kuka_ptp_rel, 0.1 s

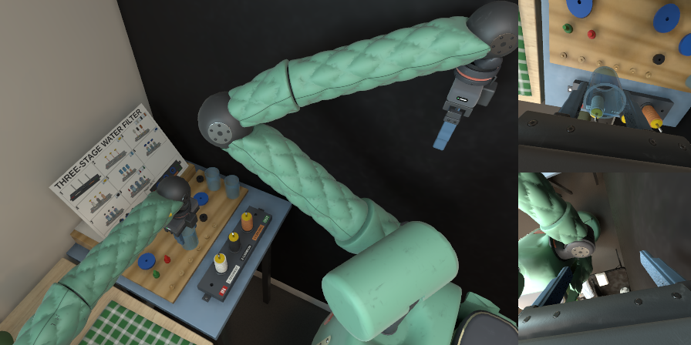R joints 124 -11 23 125 14 110 27, 102 -364 1523, 0 0 -100, 0 -100 0, 110. L joints 105 23 -98 111 -79 83 -90, 645 -71 1062, 1 0 -100, 6 -100 0, 55. Torso joints 652. Base. Camera 133 316 2059, 34 -54 -77, -86 -51 -2

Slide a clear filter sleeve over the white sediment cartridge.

L: PTP_REL {A1 0.53, A2 -0.03, A3 0.80, A4 2.30, A5 0.60, A6 0.17, A7 2.38}
L: GRIP(52.1)
